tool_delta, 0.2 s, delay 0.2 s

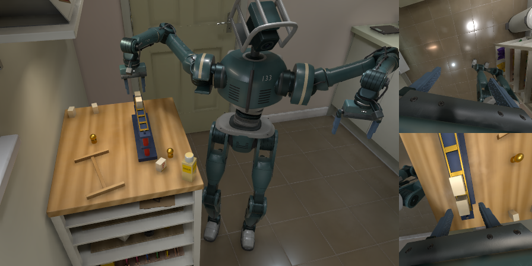R -278 669 1189, 1 100 -1, -96 1 -28, 60. L 562 636 846, 0 100 0, -98 0 20, 110. Base. Camera 1845, 1 61 79, 100 -2 0

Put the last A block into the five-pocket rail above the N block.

R490557488500494475500 L500500500 B500500500
